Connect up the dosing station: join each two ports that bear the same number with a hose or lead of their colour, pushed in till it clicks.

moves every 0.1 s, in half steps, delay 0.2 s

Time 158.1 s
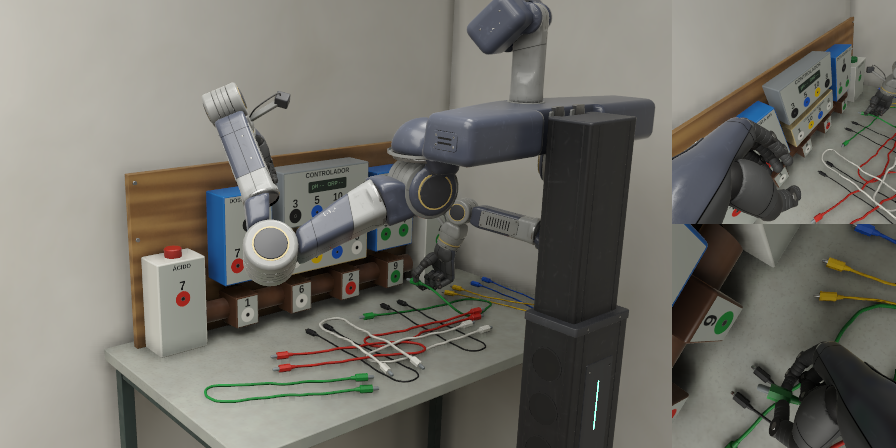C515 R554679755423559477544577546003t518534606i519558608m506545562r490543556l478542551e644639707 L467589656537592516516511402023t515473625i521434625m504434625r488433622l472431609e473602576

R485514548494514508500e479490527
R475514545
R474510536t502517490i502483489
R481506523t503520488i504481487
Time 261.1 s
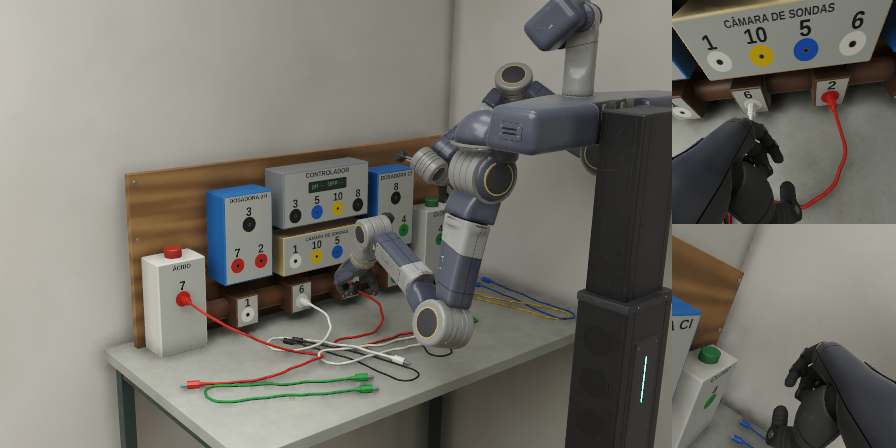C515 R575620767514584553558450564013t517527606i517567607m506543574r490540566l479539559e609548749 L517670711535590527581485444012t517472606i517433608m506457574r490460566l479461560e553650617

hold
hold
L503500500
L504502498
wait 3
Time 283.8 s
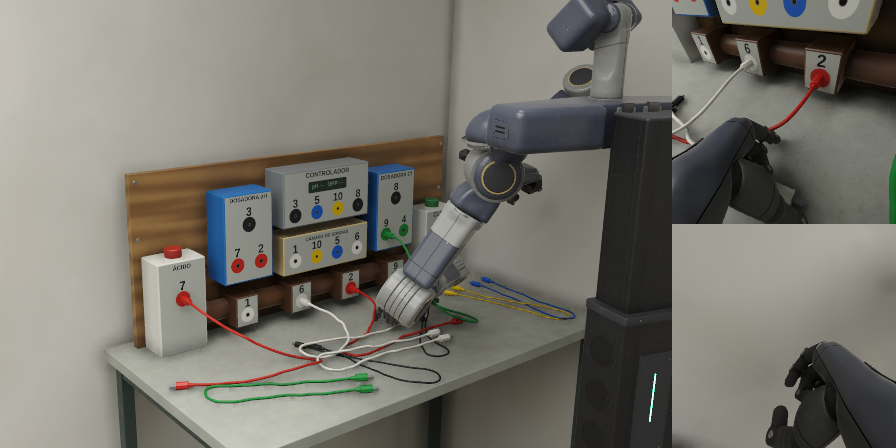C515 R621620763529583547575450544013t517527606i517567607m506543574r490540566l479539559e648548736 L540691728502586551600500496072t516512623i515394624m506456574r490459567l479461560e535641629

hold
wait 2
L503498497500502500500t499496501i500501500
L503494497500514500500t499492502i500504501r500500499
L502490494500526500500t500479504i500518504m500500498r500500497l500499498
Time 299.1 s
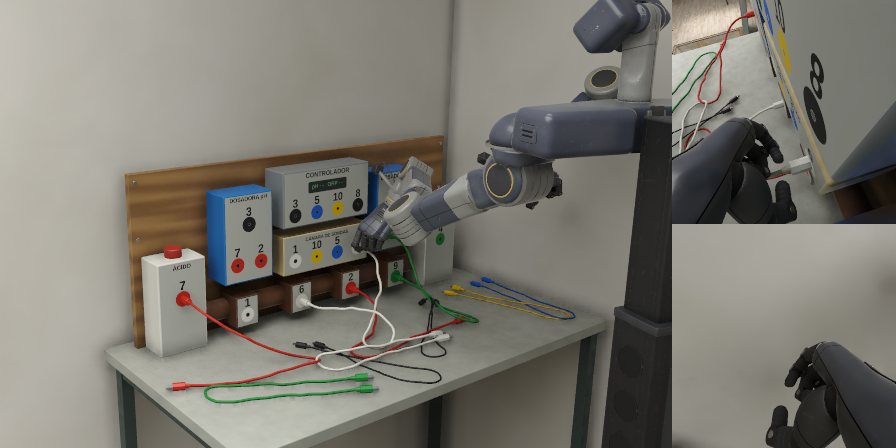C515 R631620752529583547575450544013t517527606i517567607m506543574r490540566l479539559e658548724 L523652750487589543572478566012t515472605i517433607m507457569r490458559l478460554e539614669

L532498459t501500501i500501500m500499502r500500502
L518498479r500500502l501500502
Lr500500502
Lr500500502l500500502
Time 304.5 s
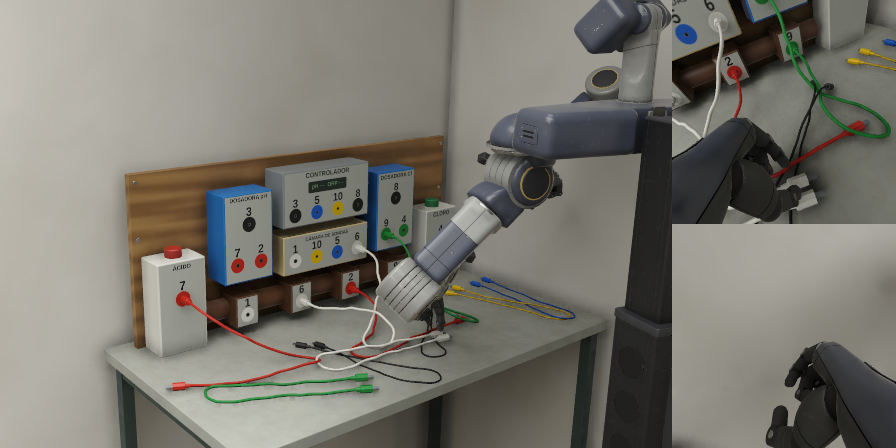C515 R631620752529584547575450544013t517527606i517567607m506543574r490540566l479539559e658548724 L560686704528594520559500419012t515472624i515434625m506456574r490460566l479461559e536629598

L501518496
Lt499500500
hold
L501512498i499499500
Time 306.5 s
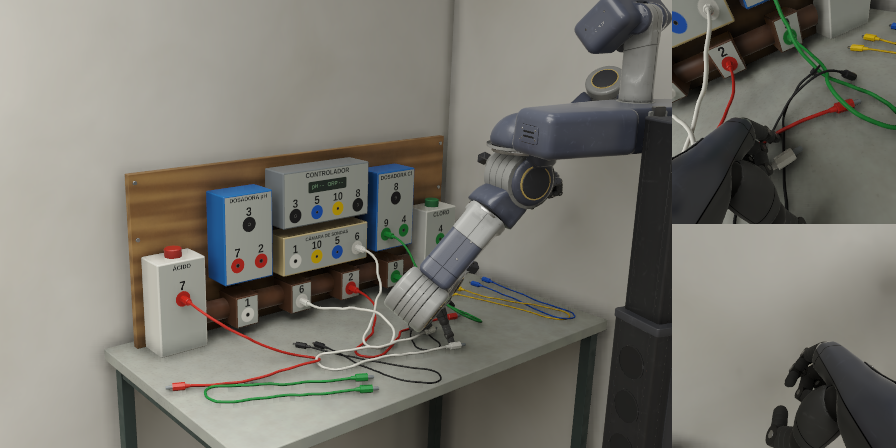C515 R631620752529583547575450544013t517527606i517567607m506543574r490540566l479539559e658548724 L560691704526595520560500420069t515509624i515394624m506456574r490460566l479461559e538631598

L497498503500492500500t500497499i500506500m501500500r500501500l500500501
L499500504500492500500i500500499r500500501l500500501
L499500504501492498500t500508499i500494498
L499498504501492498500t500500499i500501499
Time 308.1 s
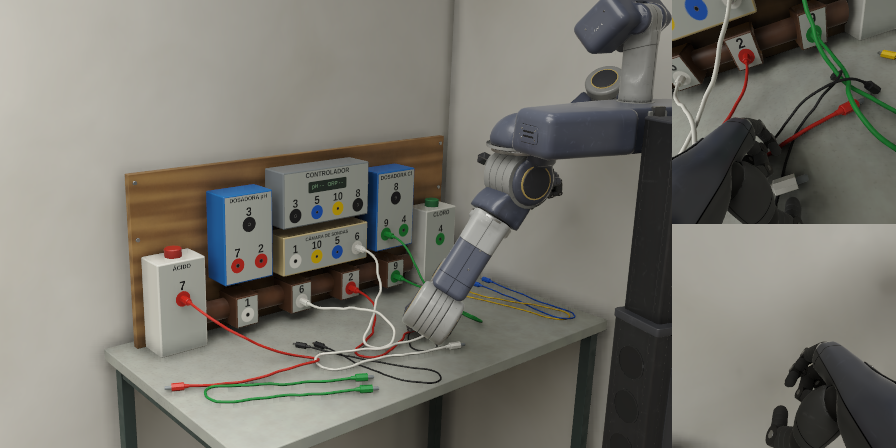C515 R631620752529583547575450544013t517527606i517567607m506543574r490540566l479539559e658548724 L558693708525593525572500430032t516486610i516421609m506456574r490460566l479461560e546638600

L504508498t500496499i500505500e496498505
L503510497t500495499i500505500e489494507
Li500501500e492496506
Lt501497500i500499500
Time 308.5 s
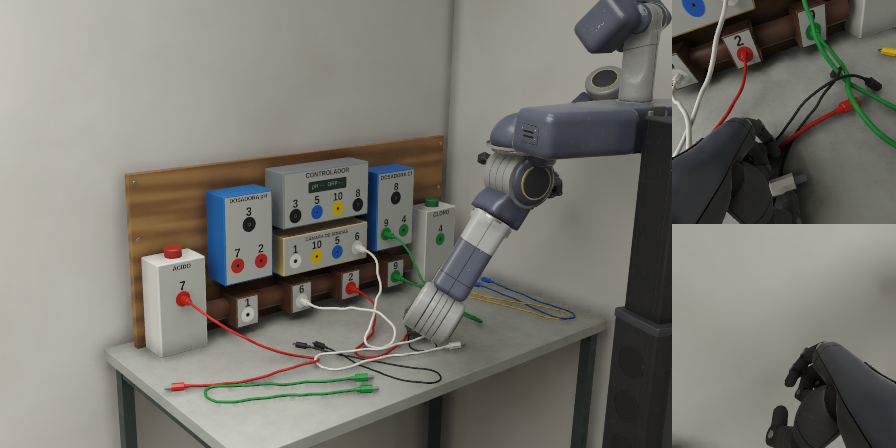C515 R631620752529583547575450544013t517527606i517567607m506543574r490540566l479539559e658548724 L558694709525593526572500431026t516481607i516424608m506456574r490460566l479461560e545637600

hold
Lt500499500i500505500m500500499r500500499
Lt501489496i502515496m500500497r500500497l500500498
Lt502479491i504524490l501500497
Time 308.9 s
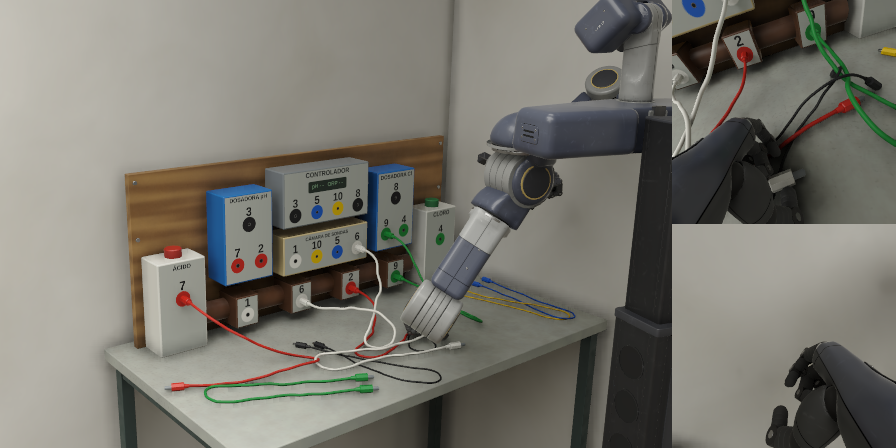C515 R631620752529583547575450544013t517527606i517567607m506543574r490540566l479539559e658548724 L558695709524593526572501430022t517477606i517424606m506456574r490460566l479461560e545637601

Lt503473488i505526487m500500497r500500497
Lt499507502i498492505m500501501r500500499l501500500
Lt498510502i497488507m500500503r500500502l500500502
Lt498512503i497485507
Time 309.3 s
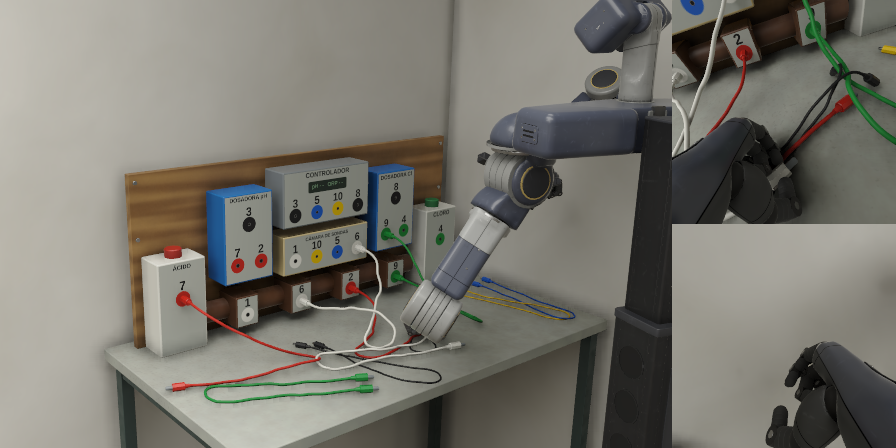C515 R631620752529584547575450544013t517527606i517567607m506543574r490540566l479539559e658548724 L558695709525594525572500430006t518468604i519440602m506455570r490460563l479461557e545637601

Lt499509502i498487505m499500504
Lt500501501i498489505m499501503r500500501l500500501
Lt501497500i498490505m500501501r500500501
L500508497
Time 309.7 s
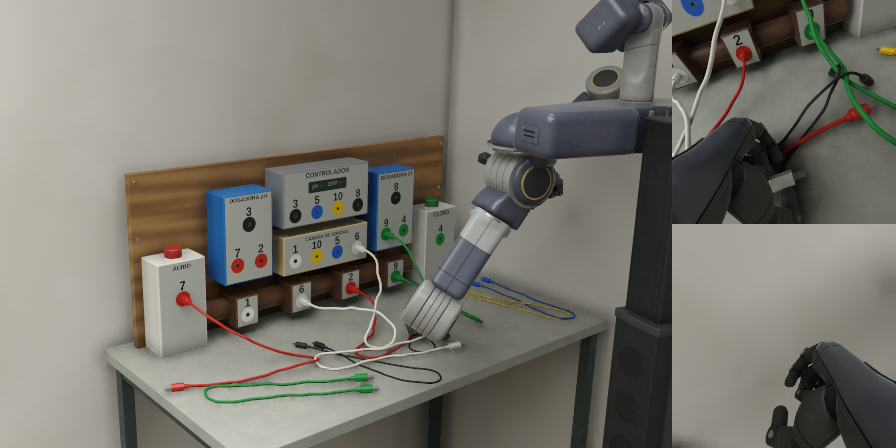C515 R631620751529583547575450544013t517527606i517567607m506543574r490540566l479539559e658548724 L559695708525593526572500430023t516480607i517430606m506456574r490460565l479461559e545637601

L501512493e492496501
L500514487e487490500
L501516483e486488498
L501518483t500495500i499502502e486490498
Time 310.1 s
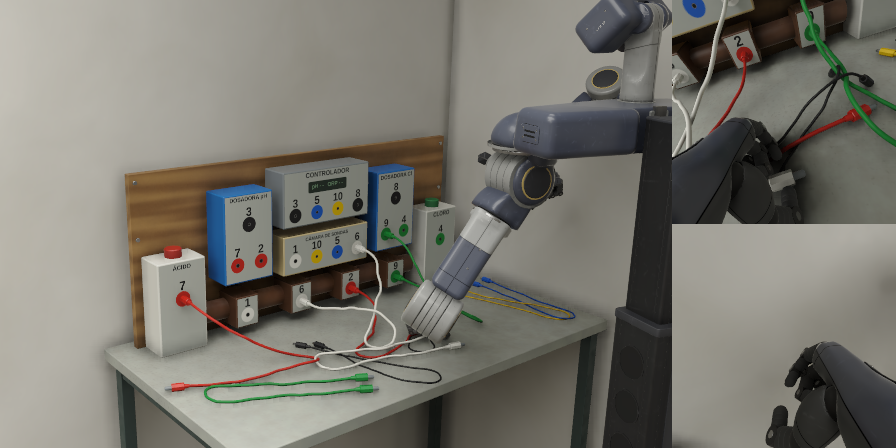C515 R631620752529584547575450544013t517527606i517567607m506543574r490540566l479539559e658548724 L559694708524593527572501430020t517477607i517427608m506456575r490460566l479461560e544636600

L499518486i499505500e490494502
Li498498500
Lt500497499i499503498m500500499
L499518489t501487495i501513495m500500497r500500498l500499498
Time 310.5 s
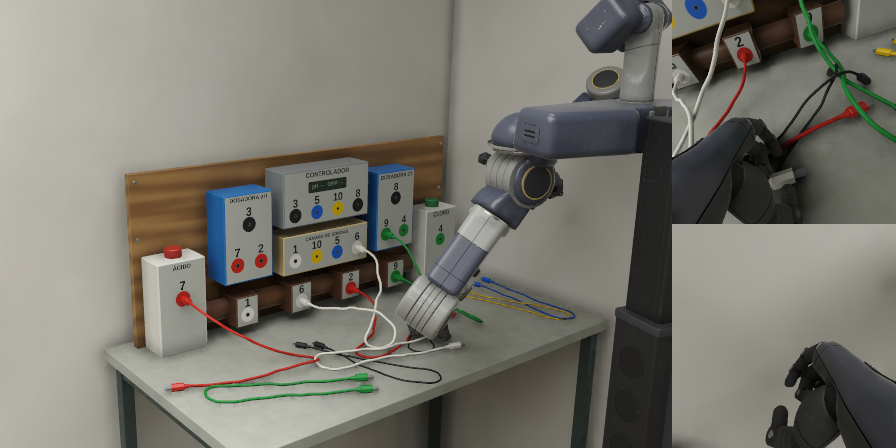C515 R632620752529584547575450544013t517527606i517567607m506543574r490540566l479539559e658548724 L560694707524593527571502430019t517474607i518424608m506456575r490460566l479461560e542635600

Lt503477488i503524489m500500497r500500497l501500497
Lt504473485i504527487m500500497l501500497
Lt503479488i503519492m500500497r500500497l501499498
Li503518494m500500497r500500497l501500498
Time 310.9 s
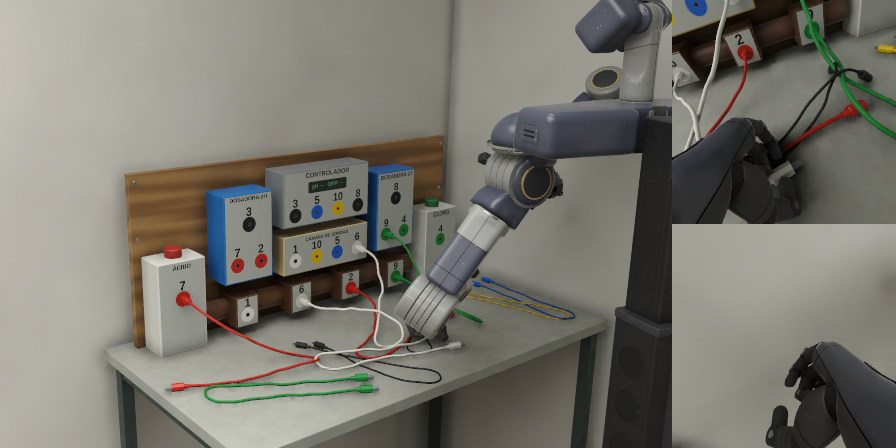C515 R631620752529583547575450544013t517527606i517567607m506543574r490540566l479539559e658548724 L559696706524593526572501430003t518463603i519435602m506456571r490460564l479461557e542635599

Lt503479487m500500497l500500498
Lt504478485i504520493m500500497r500500497l500500498
Lt504477483i504521491m500500497l500500498
Lt504477482i505522490m500500497r500499497l500499498
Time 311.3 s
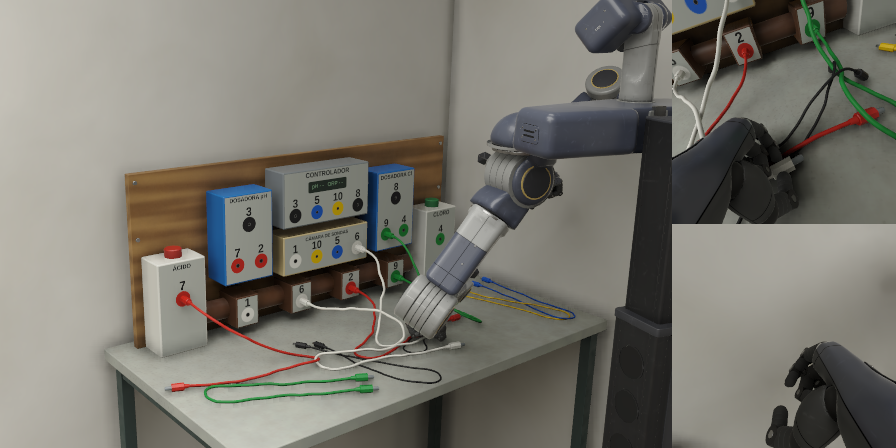C515 R631620752529583547575450544013t517527606i517567607m506543574r490540566l479539559e658548724 L559695706524593526572501430001t518461605i518435603m506456567r490460561l479460555e542635600

hold
Lt504476481i505523489m500499498l500499498
Lr499499498
hold
hold
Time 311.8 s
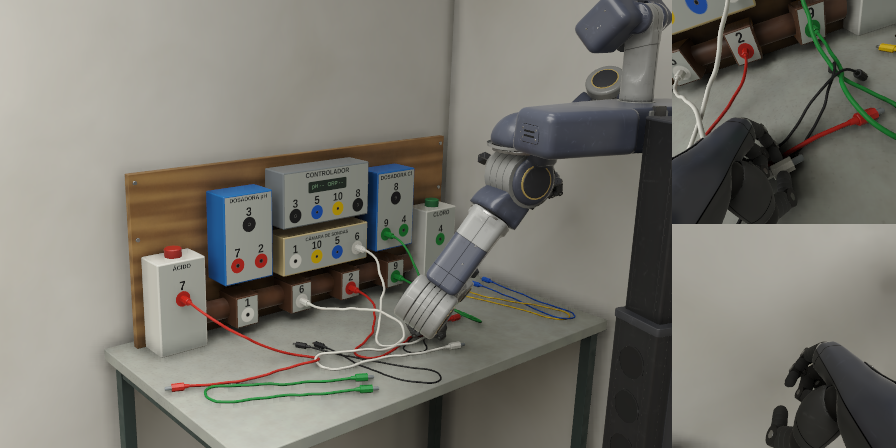C515 R631620752529583547575450544013t517527606i517567607m506543574r490540566l479539559e658548724 L559695706524593526572501430001t518461605i518435603m506455563r490459557l479459551e542635599

L500500500500500500500i505524489r500498499l500499499
hold
Lt504475480i505524487
Lt504474479i505525485
hold
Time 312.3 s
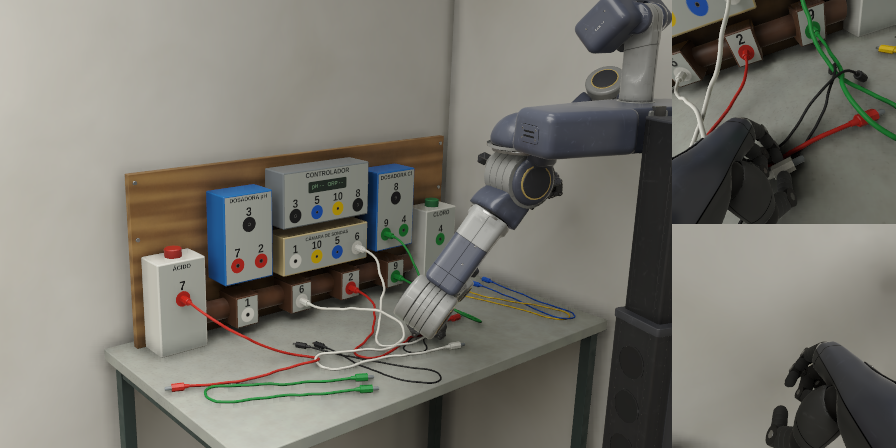C515 R631620752529583547575450544013t517527606i517567607m506543574r490540566l479539559e658548724 L559695706524593527572501430001t518461606i518436605m506455563r490457556l478458550e542635599

L501498498500500500500
hold
Lt504474478i505526483
hold
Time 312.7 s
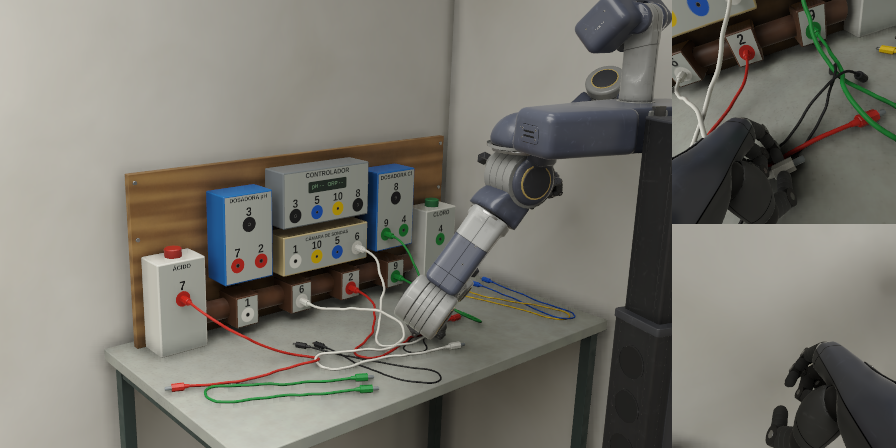C515 R631620752529583547575450544013t517527606i517567607m506543574r490540566l479539559e658548724 L559694706524593527572502430000t518460606i518435607m506455563r490457556l478458550e542635599

L501498498
hold
hold
hold
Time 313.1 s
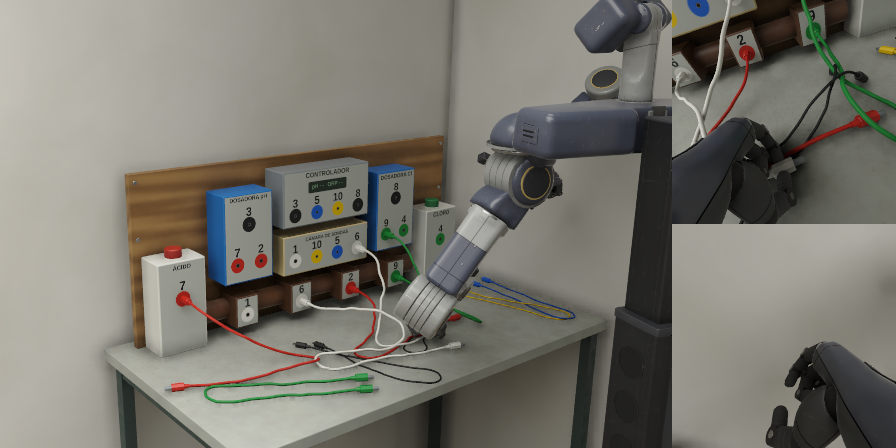C515 R631620752529583547575450544013t517527606i517567607m506543574r490540566l479539559e658548724 L559694706524593527572501430000t518460606i518435607m506455563r490457556l478458550e542634599

Li506527482
Lt503480485i504522487m500501502r500501502l500501501
Lt501495496i502510496m500501507r500501504l501502505
Lt500509501i500499500m500501507r500503507l500501506
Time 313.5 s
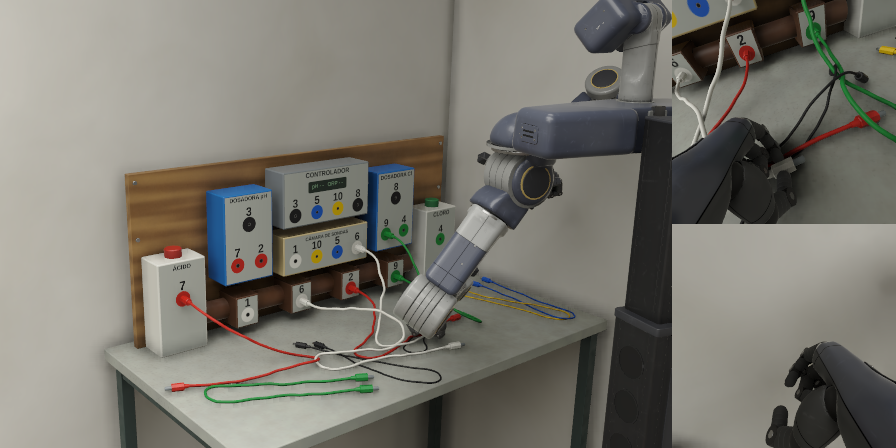C515 R631620752529583547575450544013t517527606i517567607m506543574r490540566l479539559e658548724 L559694706524593527572501430000t518460606i518435607m506455563r490457556l478458550e542634599

Lt499513501i499497501m500500506r500501505l501502507
Lt499513501m500500506
Lt500507500i499497501m500500504r500500502
Lt500501500i499498501r500500502l500500501
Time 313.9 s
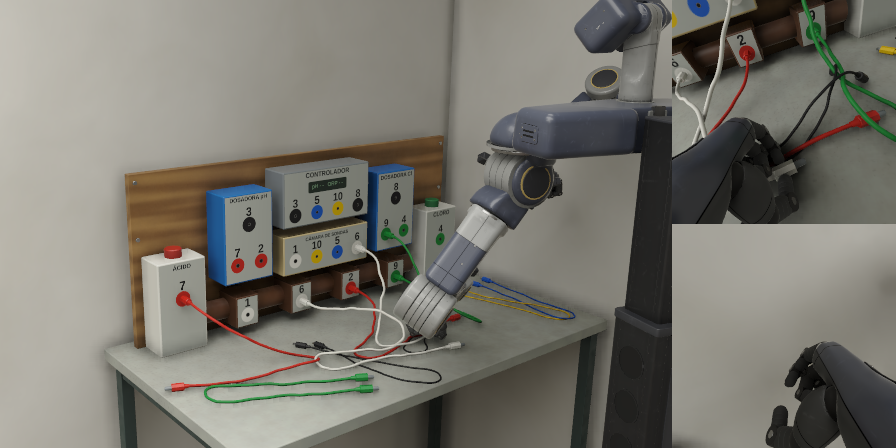C515 R631620752529583547575450544013t517527606i517567607m506543574r490540566l479539559e658548724 L559694706524593527572501430010t517470607i518435607m506456571r490459562l479461558e542634599

Lr500500502l500500501
Lr500500502
hold
hold
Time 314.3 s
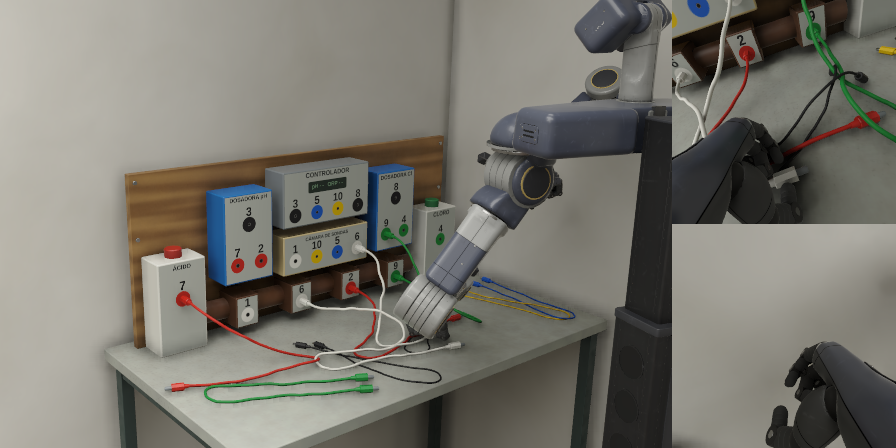C515 R631620752529583547575450544013t517527606i517567607m506543574r490540566l479539559e658548724 L559694706524593527572501430014t517473607i517433608m506456574r490459565l479461559e542634599

hold
L503504497
L502504494497500500500
L505490491496500499500
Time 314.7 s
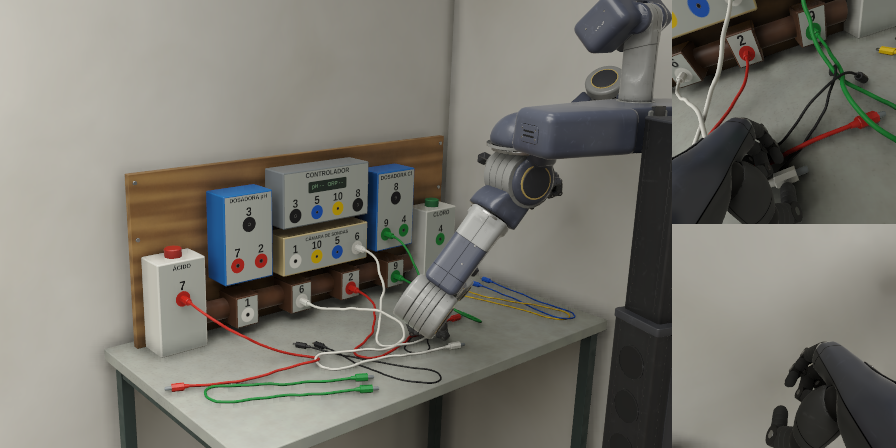C515 R631620752529583547575450544013t517527606i517567607m506543574r490540566l479539559e658548724 L559694706524593527572502430014t517473607i517433608m506456574r490459566l479461560e542634599

L506472487
L510456482i500501500e478478492
L512456476e467468495
L513466479e474474496
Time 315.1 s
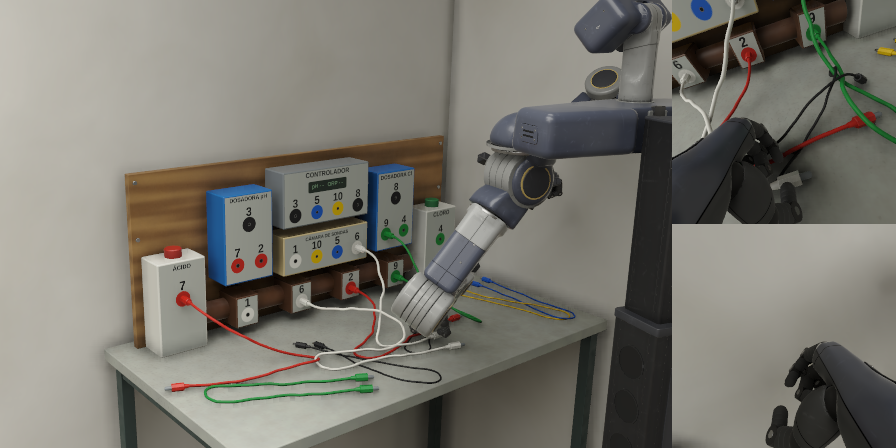C515 R631620752529584547574450544013t517527606i517567607m506543574r490540566l479539559e658548724 L560689703524594525572500430014t517473607i517432608m506456574r490459566l479461560e539632598

L509478484
L505488491
hold
hold
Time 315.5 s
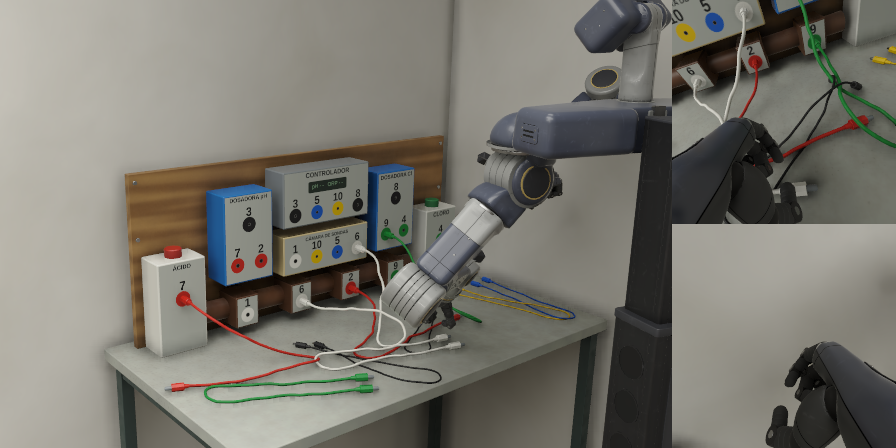C515 R631620752529583547574450544013t517527606i517567607m506543574r490540566l479539559e658548724 L562684700525594525572500430014t517473607i517433608m506456574r490459566l479461560e536628596

hold
hold
L508502491503508497500e480478499
L513508482505518494500e460454495
L519516472509532489500e458440485
